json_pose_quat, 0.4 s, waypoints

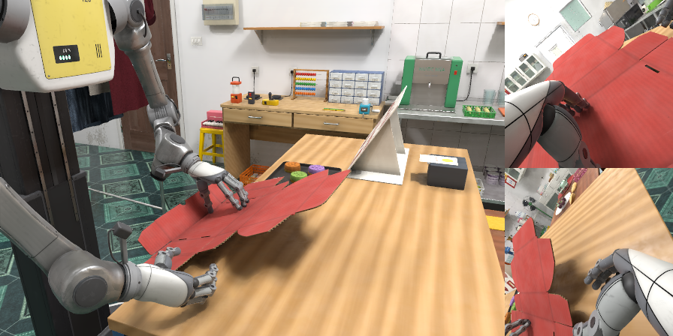R 561 -206 918, -20 96 -21, 89 8 -45, 63, tips 12 11 134, 25 90 135, 6 91 136, -12 91 131. L 463 107 875, 40 1 -92, -91 12 -40, 104, tips 9 10 133, 25 -111 135, 6 -114 135, -11 -113 131. Base. Camera 943 -759 1366, -38 85 -35, 91 41 -1
{"right": {"position": [0.561, -0.206, 0.918], "rotation": [0.567, -0.621, -0.469, -0.269], "gripper": 0.063, "thumb": [0.012, 0.011, 0.134], "index": [0.025, 0.090, 0.135], "middle": [0.006, 0.091, 0.136], "ring": [-0.012, 0.091, 0.131]}, "left": {"position": [0.463, 0.107, 0.875], "rotation": [0.157, -0.650, 0.732, -0.131], "gripper": 0.104, "thumb": [0.009, 0.010, 0.133], "index": [0.025, -0.111, 0.135], "middle": [0.006, -0.114, 0.135], "ring": [-0.011, -0.113, 0.131]}, "base": [0.000, 0.000, 0.000]}

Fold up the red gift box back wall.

{"right": {"position": [0.567, -0.181, 0.918], "thumb": [0.013, 0.012, 0.134], "index": [0.025, 0.091, 0.135], "ring": [-0.012, 0.092, 0.131]}, "left": {"position": [0.463, 0.107, 0.871], "rotation": [0.158, -0.650, 0.731, -0.134], "thumb": [0.009, 0.008, 0.133], "index": [0.025, -0.112, 0.135], "middle": [0.006, -0.113, 0.136]}}
